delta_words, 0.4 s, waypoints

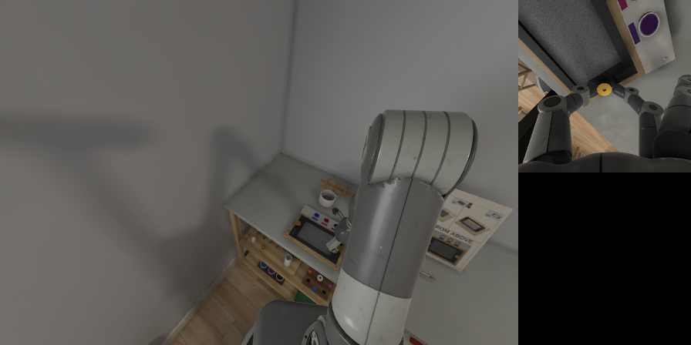R 343 757 358, 2 100 1, 95 -2 32, 27, tips 0 -26 176, 30 122 160, 0 24 178, -30 123 158. Base. Camera 808, 0 68 73, 100 0 0

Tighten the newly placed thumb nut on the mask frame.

R down 1 cw 38 close 19t500505500i500503497m500496500r500501499 B500500500
